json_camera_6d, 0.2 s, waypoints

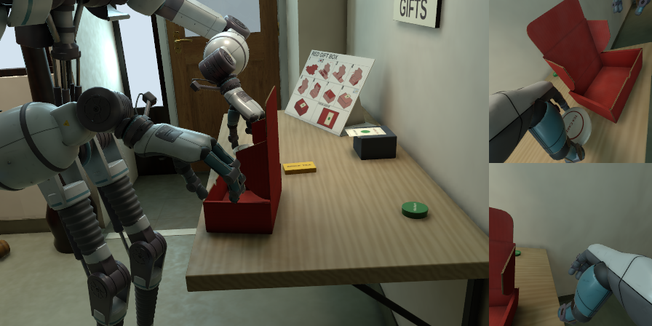R -50 50 829, 47 77 44, 77 -10 -64, 70, tips 21 12 153, 30 103 154, 5 103 154. L 13 -47 1265, 7 93 36, -77 -18 61, 57, tips 22 -6 153, 21 -110 155, 9 -56 79. Base. Camera 517, -7 -93 -36
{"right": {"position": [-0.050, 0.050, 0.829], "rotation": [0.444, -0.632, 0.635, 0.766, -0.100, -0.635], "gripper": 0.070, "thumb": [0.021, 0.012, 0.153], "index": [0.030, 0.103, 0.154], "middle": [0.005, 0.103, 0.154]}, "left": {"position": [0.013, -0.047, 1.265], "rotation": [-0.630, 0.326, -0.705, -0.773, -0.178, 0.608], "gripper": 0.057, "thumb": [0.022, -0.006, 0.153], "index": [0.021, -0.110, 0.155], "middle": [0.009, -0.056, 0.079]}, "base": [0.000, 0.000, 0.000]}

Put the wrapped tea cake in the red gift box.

{"right": {"position": [-0.051, 0.052, 0.830], "rotation": [0.445, -0.631, 0.635, 0.766, -0.099, -0.635], "gripper": 0.071, "thumb": [0.021, 0.011, 0.153], "index": [0.030, 0.103, 0.154], "middle": [0.005, 0.103, 0.154]}, "left": {"position": [-0.029, -0.038, 1.249], "rotation": [-0.609, 0.331, -0.721, -0.790, -0.170, 0.590], "gripper": 0.042, "thumb": [0.022, -0.021, 0.153], "index": [0.023, -0.095, 0.155], "middle": [0.009, -0.056, 0.079]}, "base": [0.000, 0.000, 0.000]}
